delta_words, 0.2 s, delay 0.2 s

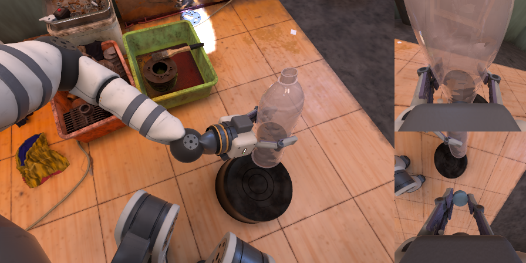R 287 225 28, 0 100 0, 84 0 54, 31. L 194 406 170, 93 24 27, 34 -28 -90, 75. Camera 730, 0 93 36, 100 0 0

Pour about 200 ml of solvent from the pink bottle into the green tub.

R right 0 close 30 L left 15 down 12 away 85 tipnear 12 ccw 11 tipright 8 close 5
